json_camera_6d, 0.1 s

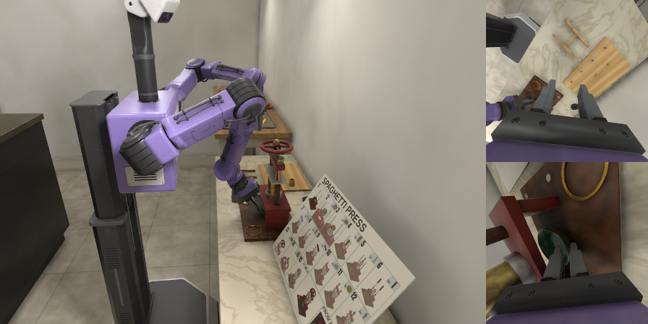R 68 175 1145, 60 73 34, -80 54 26, 16. L 47 -143 1312, -1 91 41, 81 -23 53, 44. Base. Camera 673, 1 -91 -41
{"right": {"position": [0.068, 0.175, 1.145], "rotation": [-0.006, 0.424, -0.906, -0.800, 0.541, 0.258], "gripper": 0.016}, "left": {"position": [0.047, -0.143, 1.312], "rotation": [-0.582, -0.344, 0.737, 0.813, -0.231, 0.534], "gripper": 0.044}, "base": [0.000, 0.000, 0.000]}

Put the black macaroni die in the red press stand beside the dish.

{"right": {"position": [0.070, 0.174, 1.145], "rotation": [-0.005, 0.425, -0.905, -0.779, 0.566, 0.270], "gripper": 0.016}, "left": {"position": [0.047, -0.143, 1.312], "rotation": [-0.581, -0.346, 0.737, 0.814, -0.232, 0.533], "gripper": 0.044}, "base": [0.000, 0.000, 0.000]}
